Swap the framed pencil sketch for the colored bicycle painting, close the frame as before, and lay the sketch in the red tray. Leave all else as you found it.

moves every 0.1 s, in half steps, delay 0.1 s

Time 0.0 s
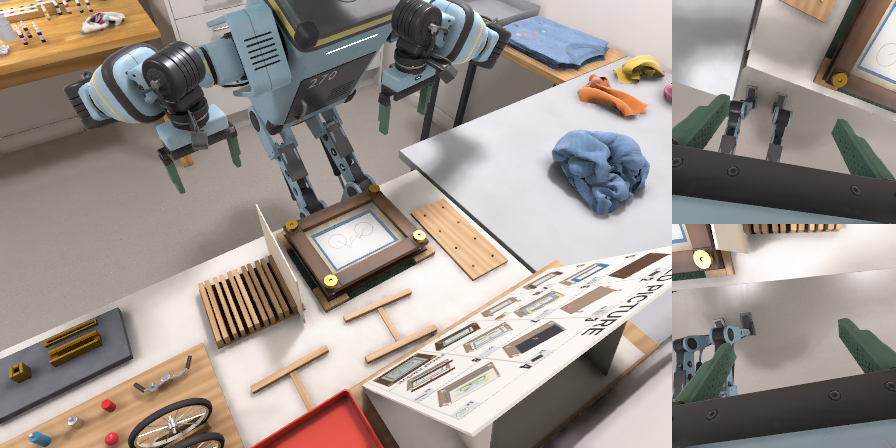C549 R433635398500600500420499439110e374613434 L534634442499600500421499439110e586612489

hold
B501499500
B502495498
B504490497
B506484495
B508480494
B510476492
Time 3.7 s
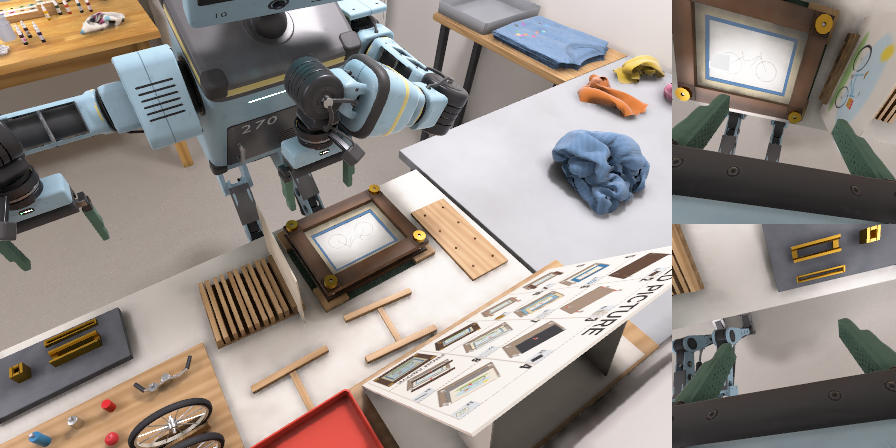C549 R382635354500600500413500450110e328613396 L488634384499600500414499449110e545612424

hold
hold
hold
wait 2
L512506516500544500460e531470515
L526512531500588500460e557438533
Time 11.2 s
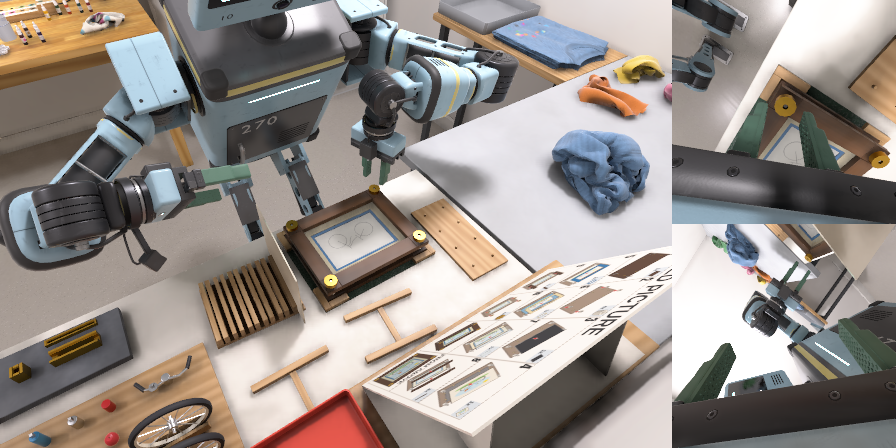C549 R457611368573533560439571535110e360639368 L518660423500600500576500435035e584618460

R562520505514500536500e562480464
R561522507511502538500e564474465
R559526506509504542500e562468468
R556526506503506543500e560460472
R552524506499508543500e558454475
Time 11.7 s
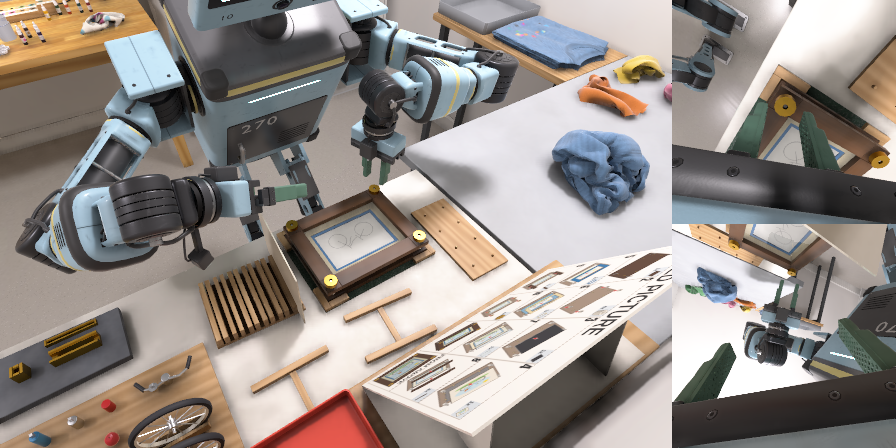C549 R475618370556554563417536543110e381630357 L518659423500600500576500435035e584618460

R548522504497510542500e557454480
R543522501495512541500e556452483
R538522501491516541500e551450487
R533520498487518539500e546448492
R528516495486518536500e544446495
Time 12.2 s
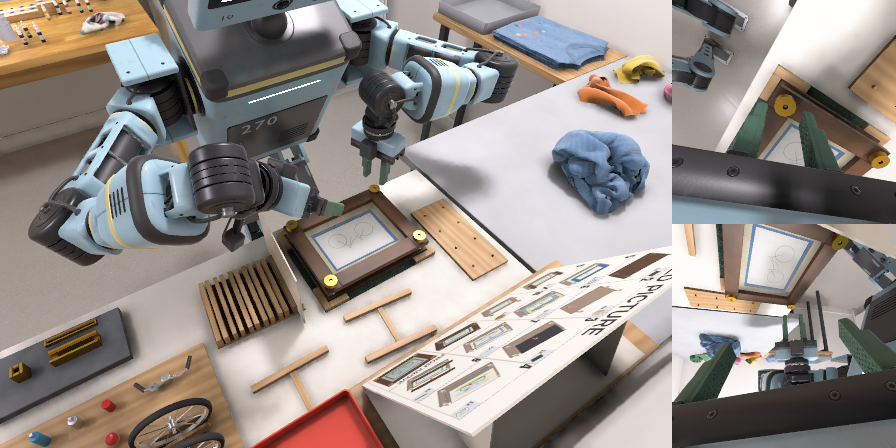C549 R486624371539575554415508552110e394619353 L518660423500600500576500435035e584618460

R524514490485518535500e545448498
R520512489482520531500e538446501
R517510487482520529500e535450504
R512506484481520526500e532452504
R508504482481520526500e530456508
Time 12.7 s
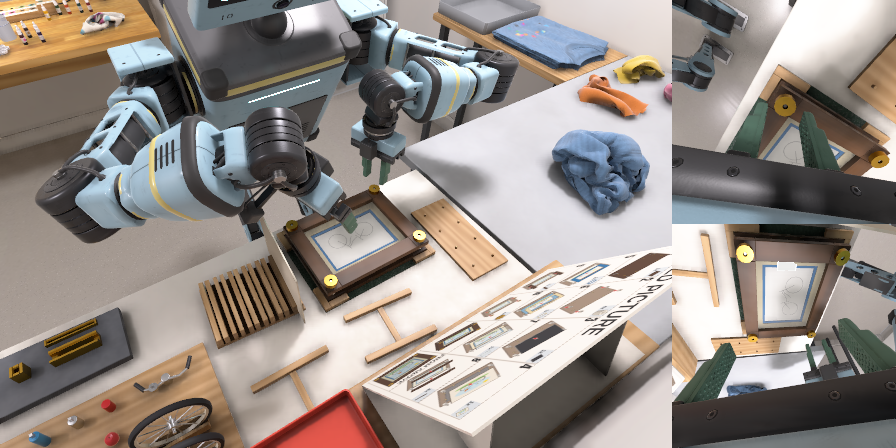C549 R491628368522591534426492567110e405605353 L518660423500600500576500435035e584618460

R506500481481520521500e527458509
R505500480480520519500e525460509
R502498480481518517500e522462510
R501496482483516513500e517466510
R501496482484516512500e513472510
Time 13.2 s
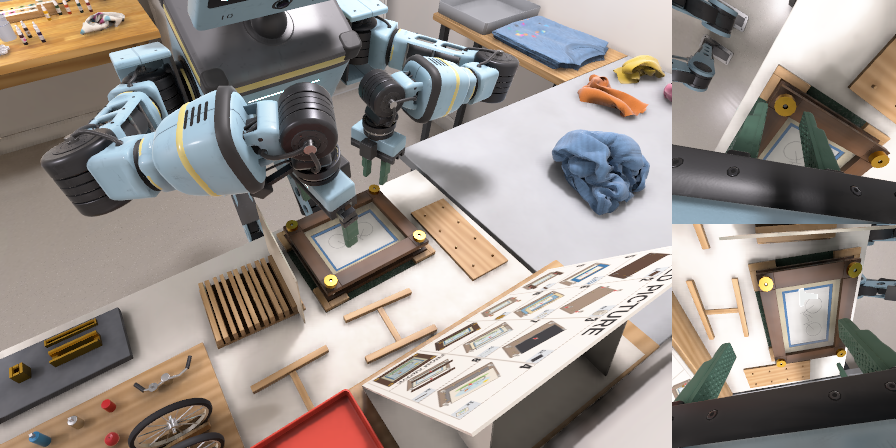C549 R493628363508599514441493581110e412593356 L518659423500600500576500435035e584618460

R500494484485514510500e513472510
R499494486489510507500
R499494490492508507500
R499496493493508505500
R501498494494506503500
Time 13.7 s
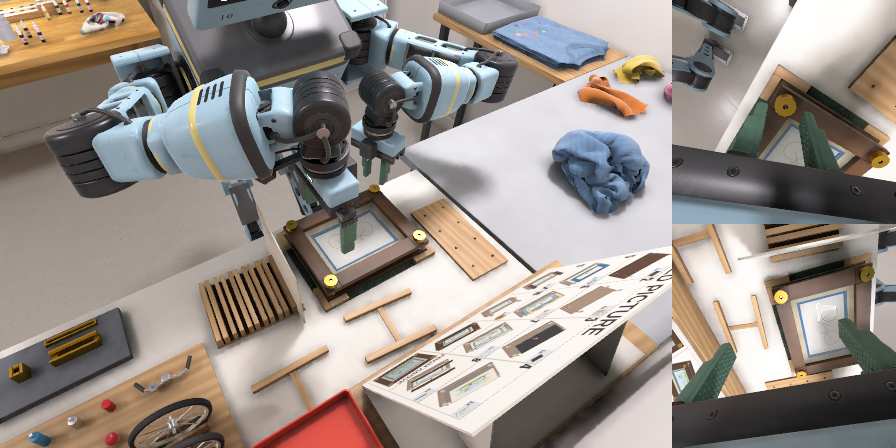C549 R493626359501600502451499587110e416587358 L518660423500600500576500435035e584618460

R499500497
hold
hold
R500506500500500500460
R499542497500498500460e494514494
R499584497500496500460e493532489
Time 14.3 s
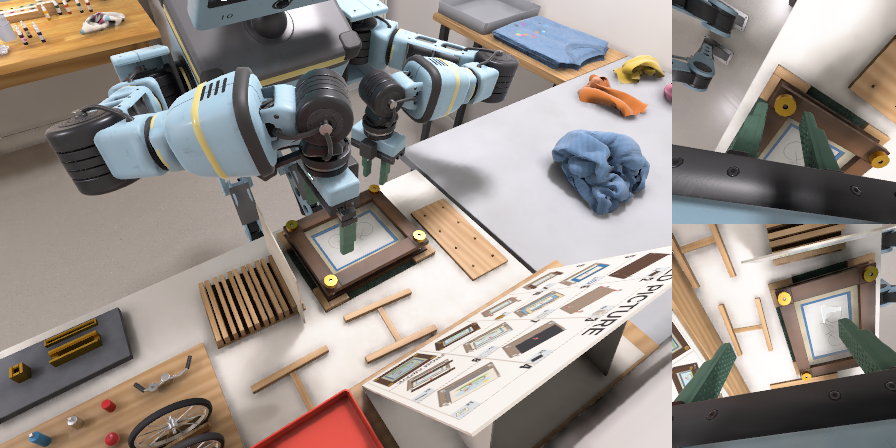C549 R493627358500600500453500588109e416587358 L518660423500600500576500435035e584618460

R499600497500494500460
R500600500500494500460
R500600500500494500469
R500594500500496500500
R500558500500498500500
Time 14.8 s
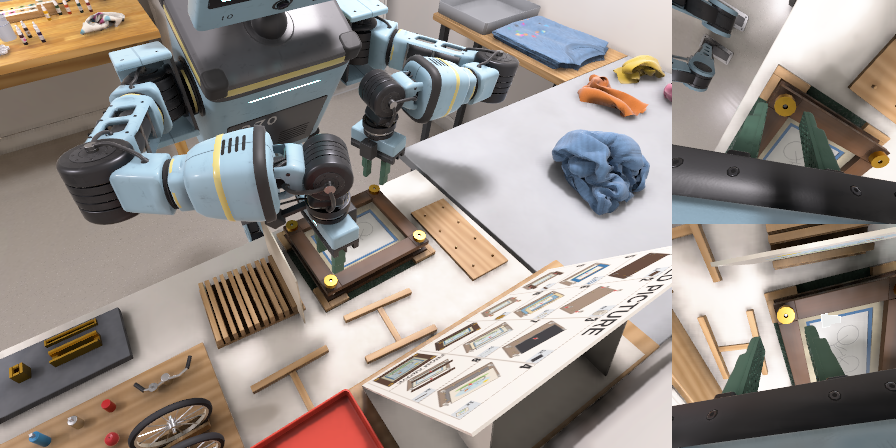C549 R493652358500600500448500585037e415599355 L518659423500600500576500435035e584618460

hold
hold
hold
hold
hold
R498500499
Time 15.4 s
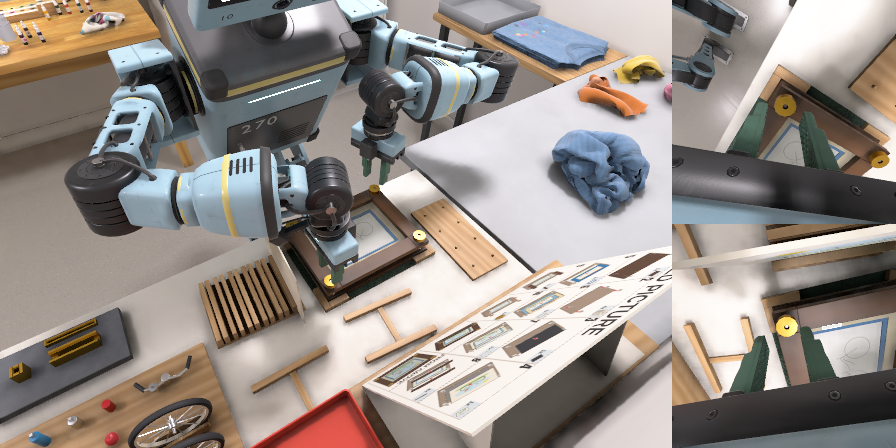C549 R493660358500600500447500585034e415603354 L518660423500600500576500435035e584618460

hold
hold
hold
R501526503e500504500 L500520496
R501550507 L499540493
R502548505 L500540496
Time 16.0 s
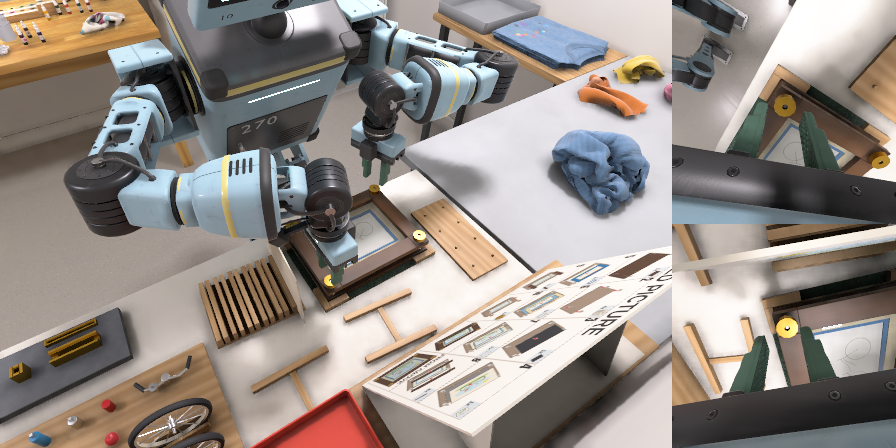C549 R492662358500600500447500585034e415603354 L518661423500600500576500435035e584619460

R500530500 L501528498
R500516500 L500516500
R500508500500500500485 L500508500500500500485
hold
hold
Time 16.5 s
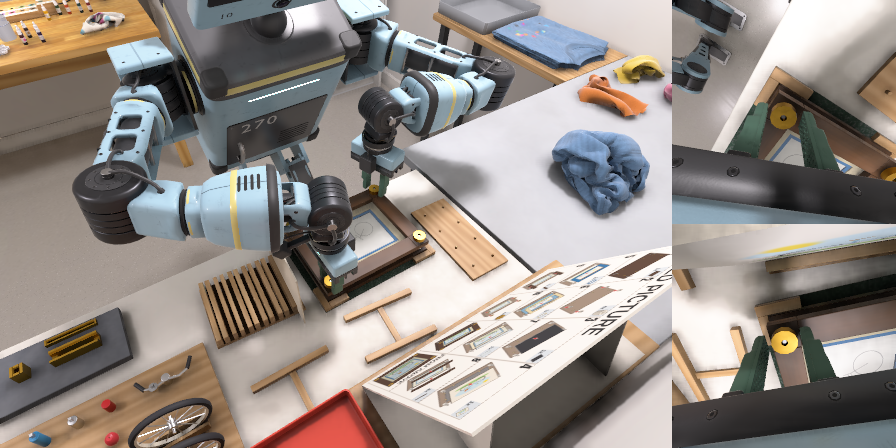C549 R493669359500600500447500585032e415607354 L518668422500600500576500435028e584623461

hold
R498500499500492500500 L500500500500494500500
R498500499500454500500 L500500500500454500493
R498500499500412500490 L500500500498412499504
R500500500500394500500e500500500 L500500500498394499500
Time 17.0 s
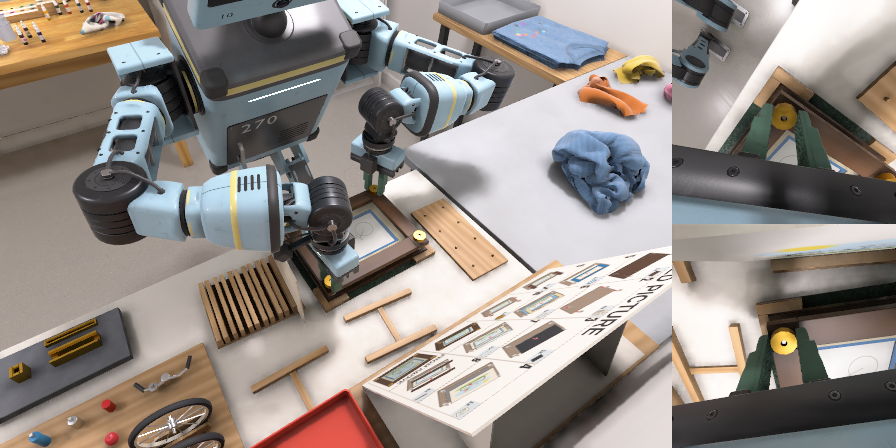C549 R493669359500600500435500576026e415607354 L518668422500600500585500448024e584623461

R500500500501390498500 L500500500500390500500e500500500
R500500500501390498500 L500500500500390500500
R498500499499390497500 L500500500501390498500
R498500499499390497500e498502499 L500500500501390498500
R498500499500392500500 L500500500499392497500
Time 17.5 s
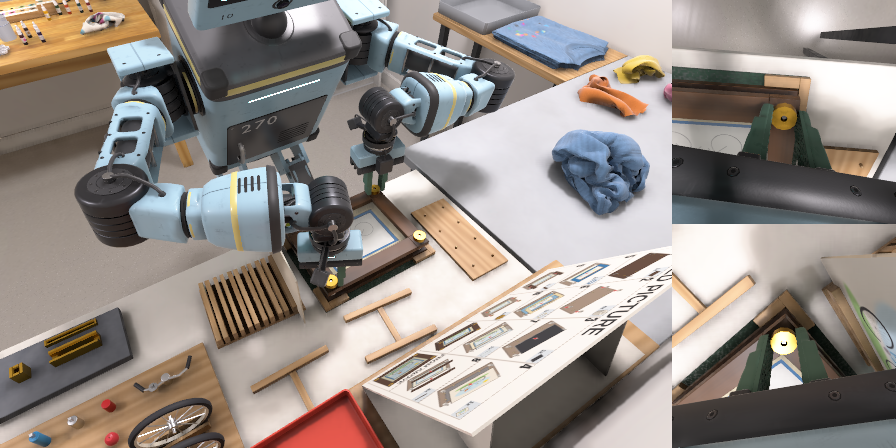C549 R493669359500600500401500483026e415609354 L518668422500600500589500546024e584624461

R500502500500392500500e500500500 L500500500499392497500e498498496
R498502499501390498500 L500500500500390500500
R498502499501390498500 L500500500500390500500
R498502499500390500500e496500500 L500500500500390500500
R498502499500390500500 L500500500500390500500
